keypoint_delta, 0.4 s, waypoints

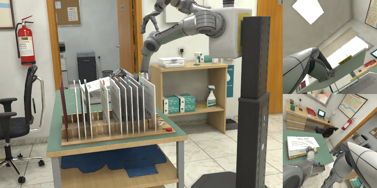R 54 50 2037, 0 100 0, -81 0 58, 104, tips 9 -10 133, 25 112 135, 7 113 135, -11 113 131. L -216 363 2035, -88 40 -27, 38 92 12, 0, tips 17 -42 134, 18 -57 135, 7 -49 68, -11 -47 60. Base. Camera 1333, -1 23 97, 100 3 0

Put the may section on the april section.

R501500501499500499499500499 L496517499510516502507517502t500501500i500498500m500500500r500500500 B500500500
